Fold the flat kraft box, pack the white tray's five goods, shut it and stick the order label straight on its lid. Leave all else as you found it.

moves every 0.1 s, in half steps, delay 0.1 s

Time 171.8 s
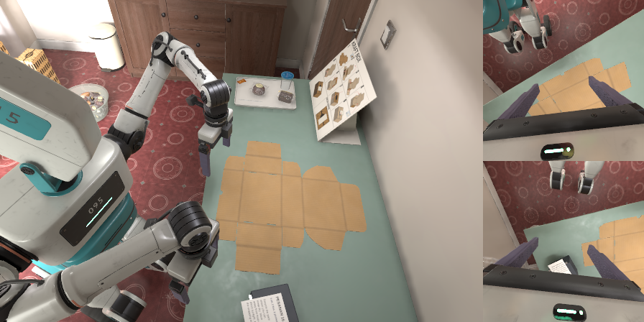C552 R484681306500600500542500591128e418626271 L490685398500600500542500591128e449626460

hold
R500496500 L500496500
R500484500e500484500 L500484500e500484500
R500468500e500466500 L500466500e500466500
R500454500e500458500 L500454500e500456500
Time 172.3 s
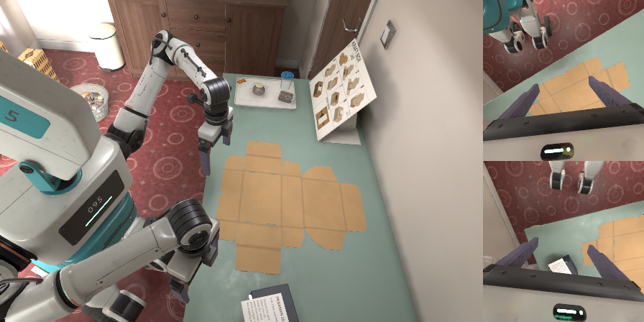C552 R484678306500600500542500591128e418625272 L490682398500600500542500591128e449625460

R500448500e501456503 L500448500e499454497
R500452500e499456502 L500452500e498456499
R500458500e499458502 L500458500e500458500
R500460500e500460500 L500462500e500460500
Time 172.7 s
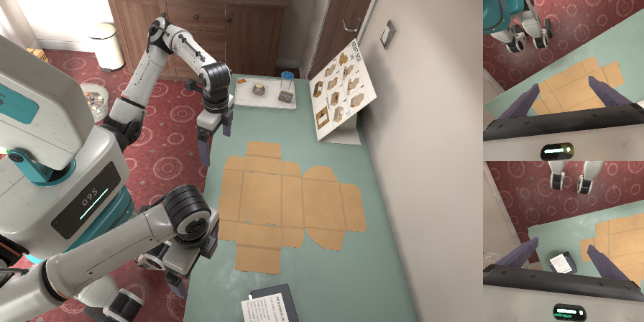C552 R484667306500600500542500591128e418615272 L490671398500600500542500591128e449615460

R500462500e500460500 L500462500e500460500
R500464500e501460498 L500464500e500462500
R500470500e500462496 L500470500e501464503
R500484500e500474496 L500484500e503476503
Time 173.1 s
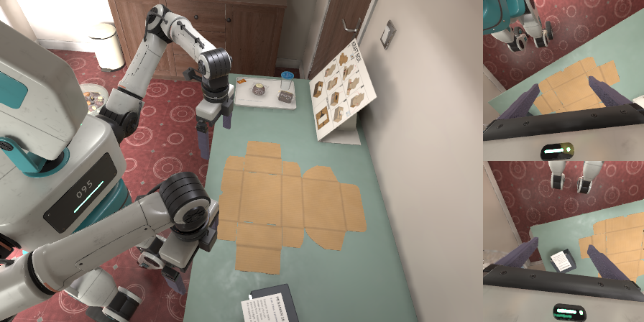C552 R484659306500600500542500591128e418606272 L490662398500600500542500591128e449606460

hold
hold
hold
hold
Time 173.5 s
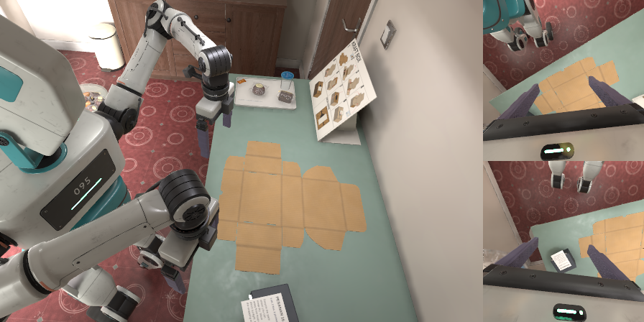C552 R484658306500600500542500591128e418603271 L490662398500600500542500591128e449603460

R500498500
L500500500 B500500503
B499500510
B498500518
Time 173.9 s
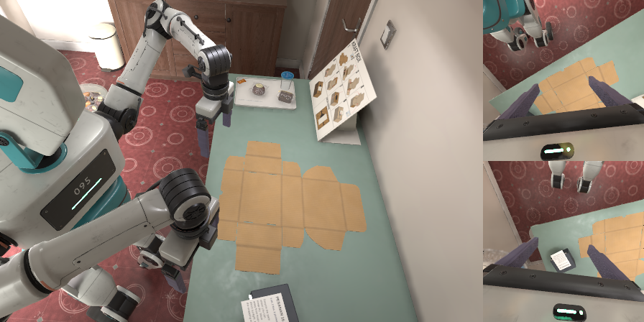C552 R484658307500600500542500591128e418603272 L490661399500600500542500591128e449603461

B497500527
L499500502 B497500535
R501500503 L499500502 B496500543
B496500550
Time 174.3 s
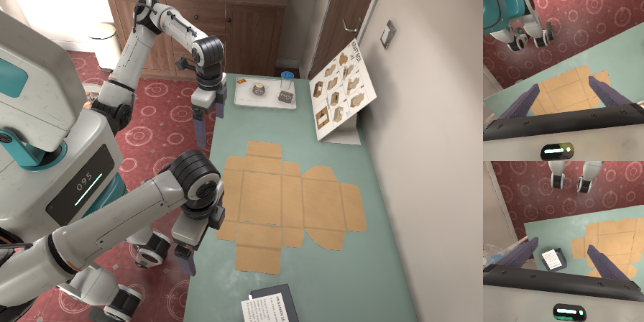C552 R488658317500600500533500594128e424603275 L484662409500600500533500594128e440603466

B495500556
L499500502 B494499562
B494499567
B494500572
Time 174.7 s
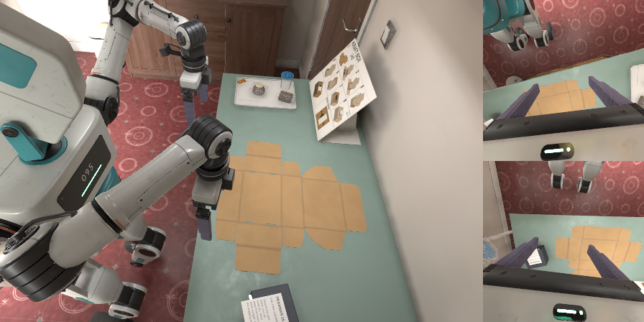C552 R492658339500600500515500599128e436603286 L471662429500600500515500599128e418603476

B493500575
B493499578
L498498499 B493499579
R500500500 B493500580
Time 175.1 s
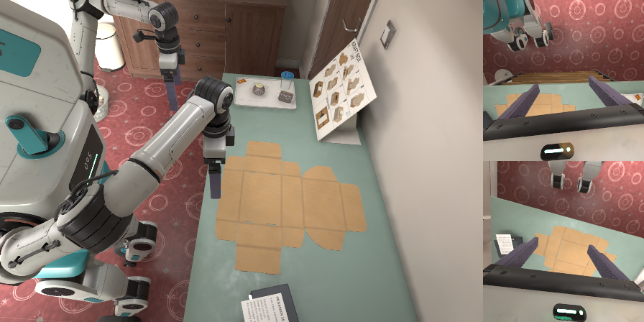C552 R491658367500600500491500600128e449603302 L450662449500600500491500600128e388603483

B492500579
B493499578
B493499576
B493500573
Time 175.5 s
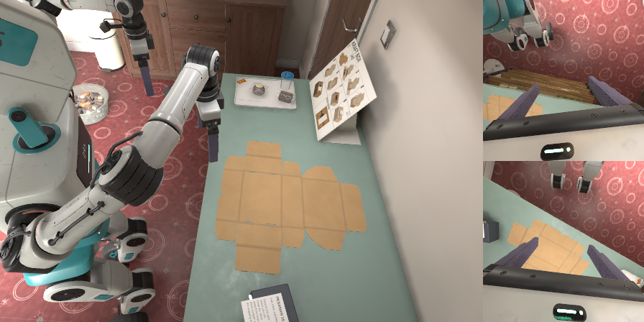C552 R482658395500600500467500595128e458603322 L423661465500600500467500595128e354603482

B494500569
B494500564
B495499558
B495499552
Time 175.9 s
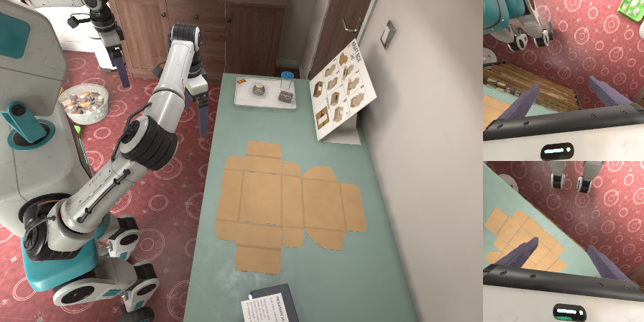C552 R470658417500600500448500586128e462603341 L397661473500600500448500586128e325603475

R501500498 B496500545
B497500538
L502500501 B498500530
R503500499 B498500521
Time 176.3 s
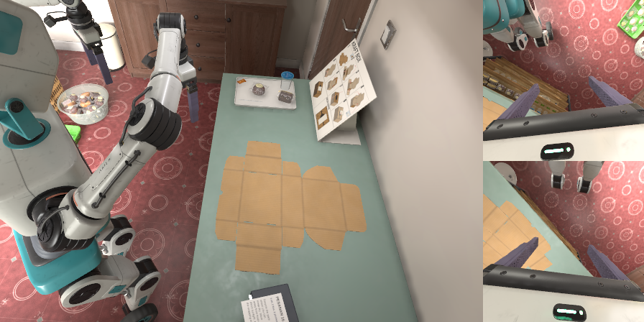C552 R461658429500600500437500578128e463603354 L381661475500600500437500578128e308603467

B498500512
R503500499 L503500499 B500500505
B507500501
L502500501 B518500500
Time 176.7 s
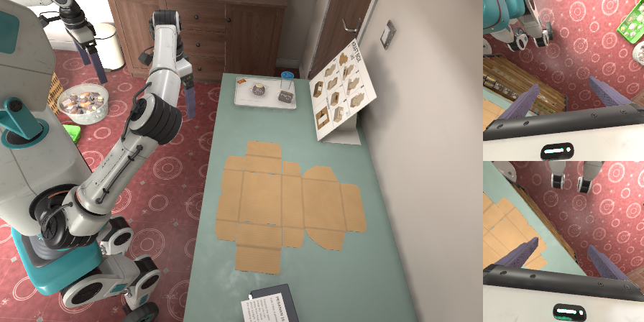C552 R458658431500600500435500576128e462603357 L377661475500600500435500576128e303603464

B530500500
B541500500
B549500501
B556500501
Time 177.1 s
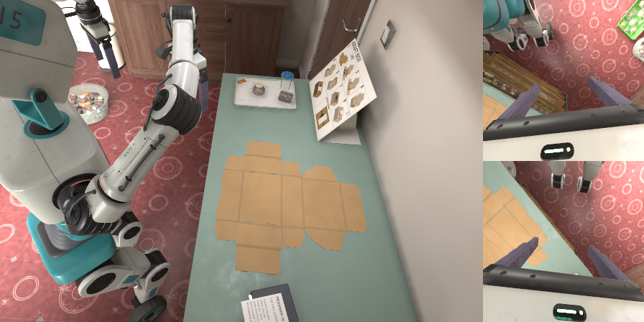C552 R470658441500600500435500576128e472603365 L388661484500600500435500576128e313603472

R500500500 B560500501
B563500501
B563500501
B561500501
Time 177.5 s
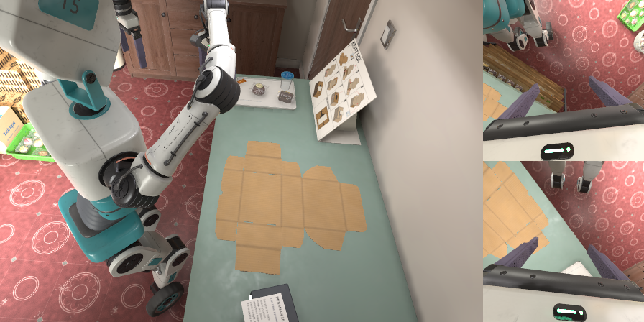C552 R490658459500600500435500576128e492603383 L409661502500600500435500576128e332603489

B557500501
B550500501
B542500501
B533500500
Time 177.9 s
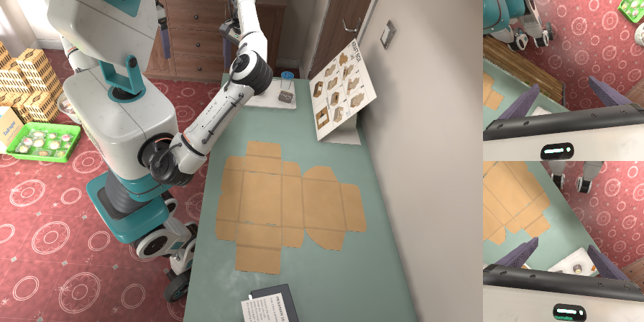C552 R509658476500600500434500576128e511603400 L427662519500600500434500576128e352603505

B522500500
B510500500
B501500496
B498500488
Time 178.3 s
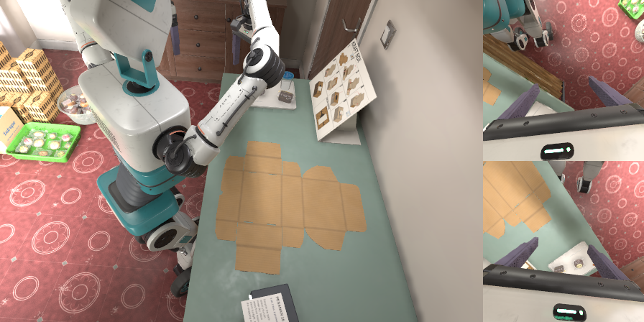C552 R515658481500600500435500576128e519603407 L433662524500600500435500576128e360603512

B498500477
B498501465
R503502499 B498501455
R501500498 L501500498 B497500447
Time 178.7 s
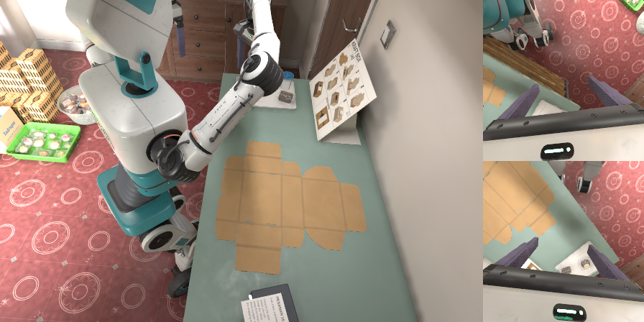C552 R520658472500600500441500581128e518603400 L442661522500600500441500581128e366603516

L503500499 B497500440
B496500433
R501500498 B496500428
B495500425
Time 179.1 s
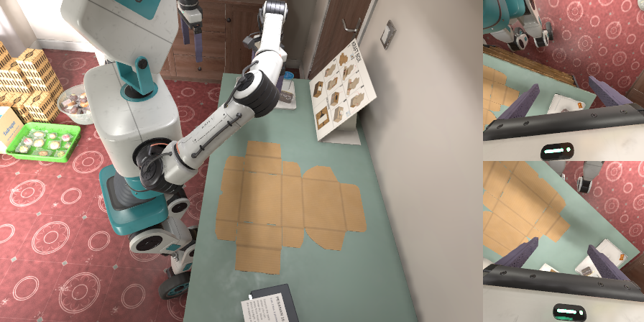C552 R529658451500600500458500591128e514603381 L463662515500600500458500591128e386603523

B495501424
B495501425
L500500500 B496500427
B496500430
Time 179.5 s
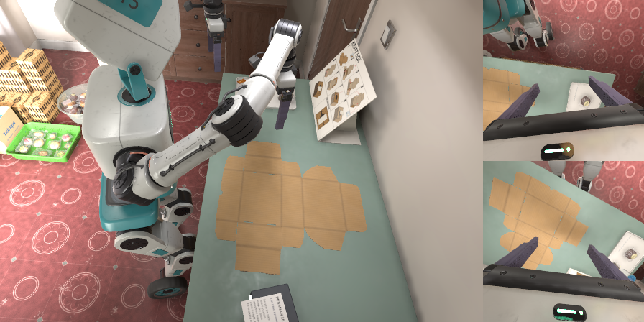C552 R534658423500600500480500598128e503603359 L485661501500600500480500598128e412603527

B496500435
B496500442
B496500450
L499500502 B497500459
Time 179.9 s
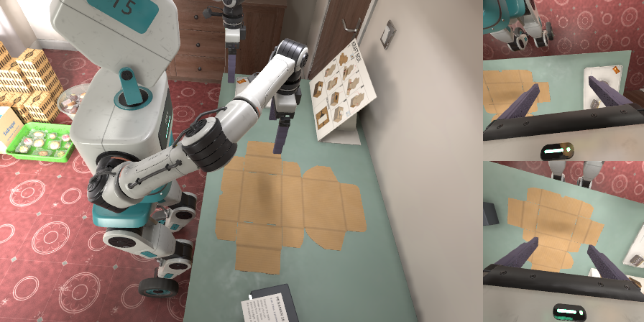C552 R534658400500600500500500600128e490603342 L500661485500600500500500600128e435602525

R499500502 B498500470
R501500503 B499500481
B500500491
R501500503 L499500502
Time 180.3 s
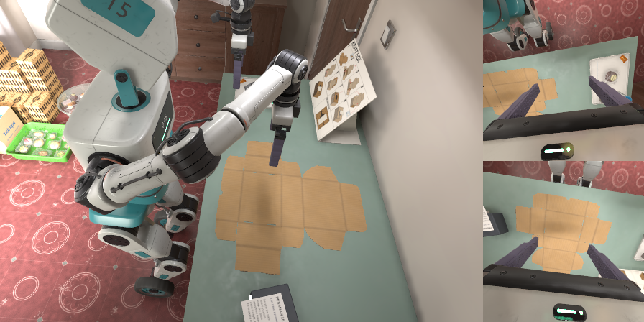C552 R532658390500600500508500600128e483603335 L506661478500600500508500600128e446603523

L499500502
hold
hold
hold
R482526474500500500482
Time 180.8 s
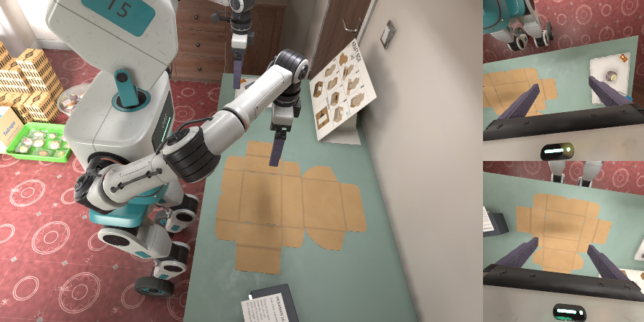C552 R532658390500600500508500600128e483603335 L506661479500600500508500600128e446603523

R465552448498500499463
R458560436
R458560436499500502460
R458560438497500503460e477510433
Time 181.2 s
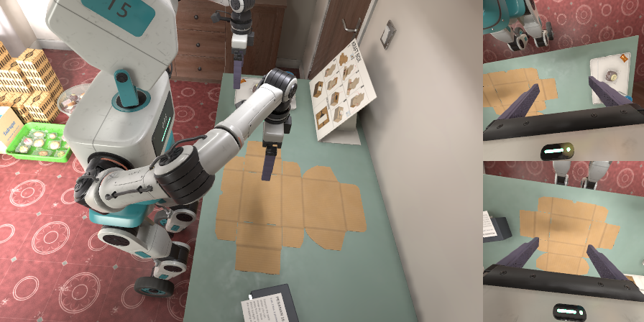C552 R526667381501600499508501600113e480604322 L506661478500600500508500600128e446603523

R458560438497500501463
R458560438497502501500
R459560439497502501482
R459560439
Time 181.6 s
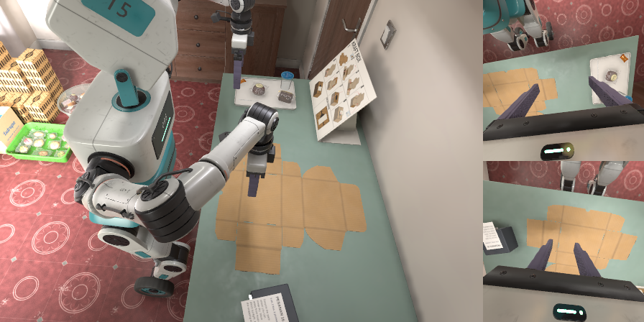C552 R517681367500600498509502600055e475607307 L506661479500600500508500600128e446603523

R459560439497500501482e468522445
R458560438e467522448
R458558438497500501482e467528448
R459560439497500501500e466534450
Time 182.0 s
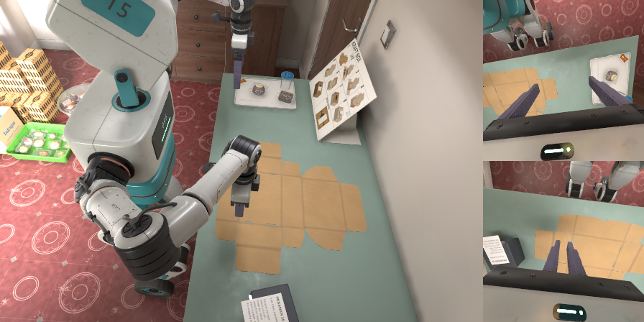C552 R508694353500600496509504600018e468613294 L506661479500600500508500600128e446603523

R462556442e465534456
R476534467
R491510490
hold
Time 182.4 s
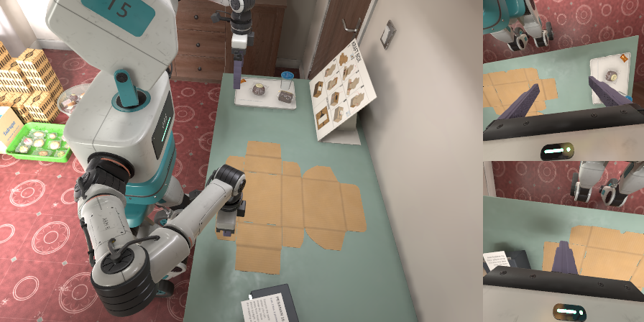C552 R500706342500600496509504600000e460620284 L506661478500600500508500600128e446603523

hold
hold
hold
L503504503501504498500
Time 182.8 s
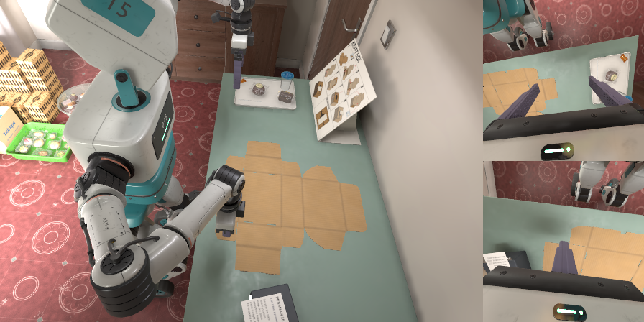C552 R500706342500600495509505599000e461620284 L506661479500600500508500600128e446603523

L508508507501506496500
L513510511500508494500e494504504
L515514512501512492500e492506505
L518518515504518491500e493508508
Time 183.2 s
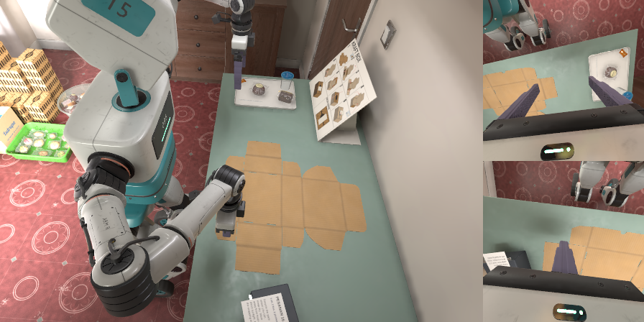C552 R500706342500600495509505599000e461620284 L508663480503600500514499599128e446604524

L523520518504522489500e492510510
L526522521505524487500e491514512
L528526522506528485500e490516513
L530526522508532484500e488518515
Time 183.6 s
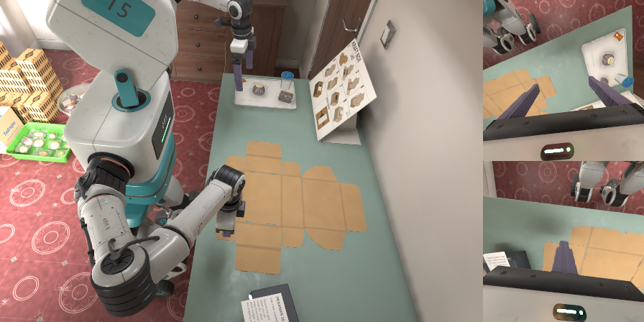C552 R500706342500600495509505599000e461620284 L513668485513599503531494595128e444606526

L532528521512536481500e487520516
L535530520512540481500e487522516
L537530516514546480500e486524518
L537530510517552479500e486528520
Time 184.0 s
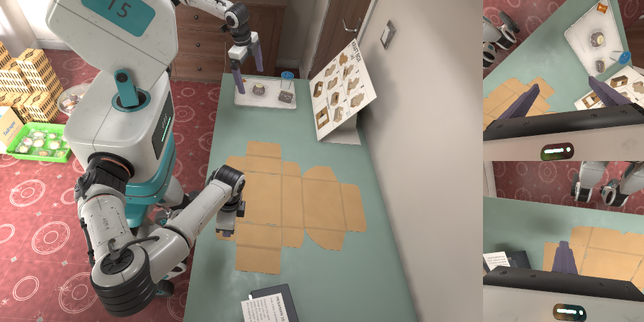C552 R500706342500600495509505599000e461620284 L521675489527596505556480581128e442610529

L535530503518556477500e486530518
L536530495520560476500e488534519
L534528483523564475500e491536518
L532524472525568473500e490538520
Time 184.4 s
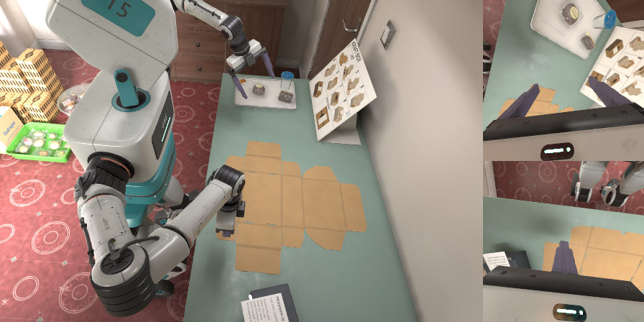C552 R500706342500600495509505599000e461620284 L529682489546589502579458545128e439617534

L532518457528574468500e493542519
L537508439527578459500e493550519
R500500500 L545488419522578449500
L554460405512570440500
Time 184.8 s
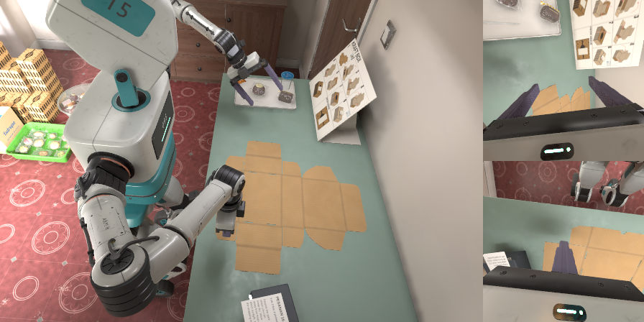C552 R500706342500600495509505599000e461620284 L537684478566574486573432487128e438627538

L562430406498556435500
L561408414484544436500
L551396423476536439500
L536394430474536440500
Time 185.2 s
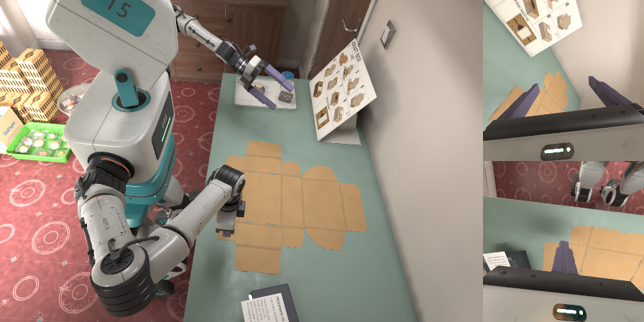C552 R500705342500600495509505599000e460620284 L550668458581535454522408469128e440641541

L515400429476538441500
L490410425479540443500
L469424421484544442500e544564485
L445440416490548443500e548560480
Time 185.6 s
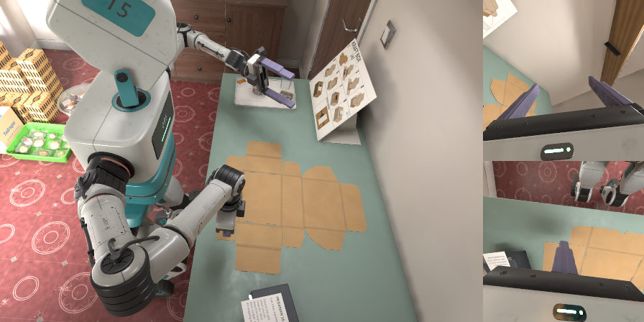C552 R500705342500600495509505599000e461620284 L550647441568491428472405485128e447657540

L423464412499550442500e553556475
L408486411511548433500e556544472
L408510417525540424500e556524472
L424532430538528418500e549502478
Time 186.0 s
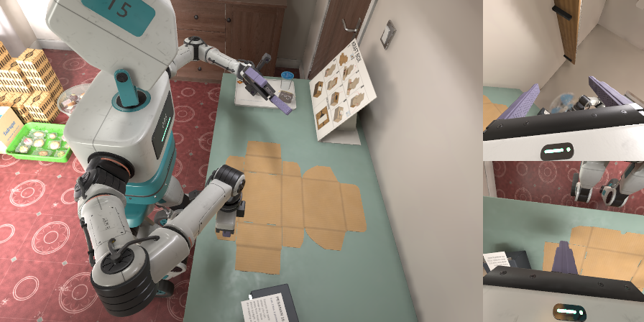C552 R500705342500600495509505599000e461620284 L533641421527471408428431501128e459669535

L441546443543520416500e546486481
L442554450542520420500e543476483
L433560450538528425500e543472483
L421566454535536432500e544468481
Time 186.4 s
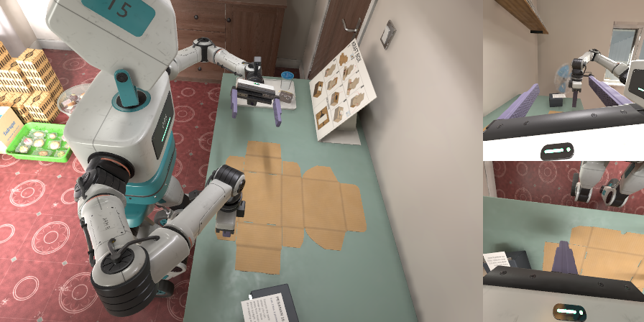C552 R500706342500600495509505599000e461620284 L518651408497494400401487504128e469668531

L416570463535540438500e542464480
L420576475535542443500e540462479
L431580490536542445500e539458477
L444582506536540447500e531456480
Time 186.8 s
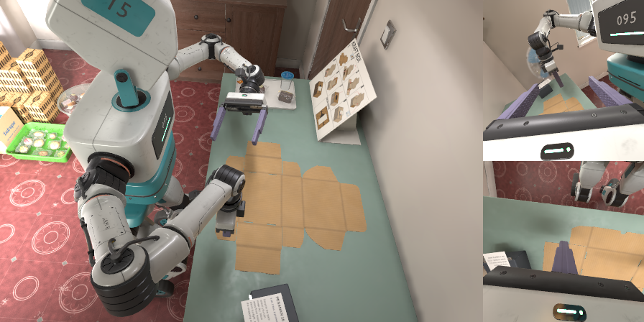C552 R500705342500600495509505599000e461619284 L500668401471528408411528536128e479660526

L460582521535540449500e530452477
L473580530534540451500e526450478
L487574540535538454500e521448480
L498566549536534458500e516448481
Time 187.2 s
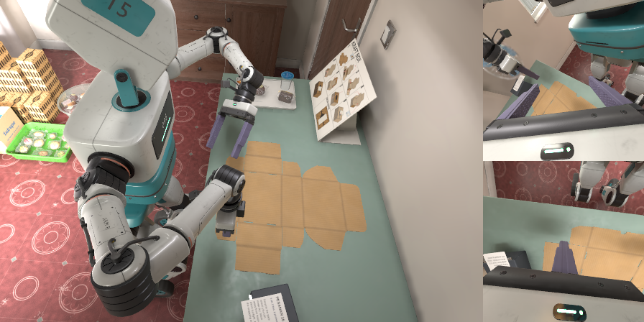C552 R500706342500600495509505599000e461619284 L492686406464562431443544569128e485650521

L509558555536532463500e514450480
L517550560535530464500e512454479
L525542563533528466500e505452483
L527532562531526469500e502454484
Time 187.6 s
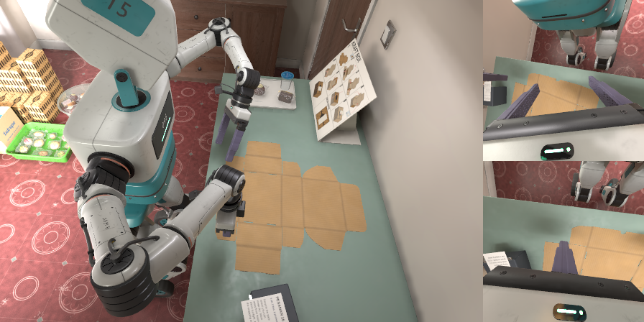C552 R500705342500600495509505599000e461619284 L495699418472587459474535590128e488640517

L531524559532522474500e502456484
L531516557528520477500e499460485
L530508555526518478500e496464488
L528504550524514482500e498470489
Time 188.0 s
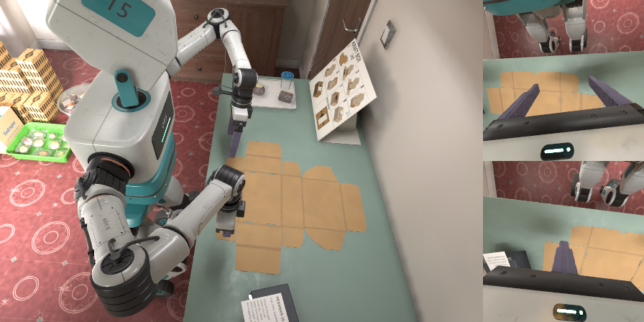C552 R500706342500600495509505599000e461620284 L501703432486598483496516599128e488630514

L526502542521512485500e498474489
L524500537518510486500e497476490
L520496531515508489500e497480492
L516496525512506492500e498486493
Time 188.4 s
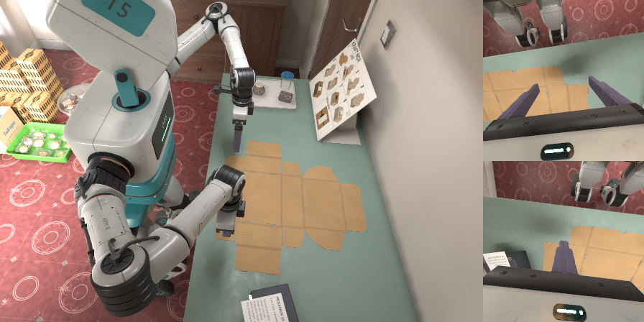C552 R500705342500600495509505599000e461619284 L507703441497600499506501600128e487624512

L511498517508504495500e498488495
L506498511506502496500e500494496
hold
hold
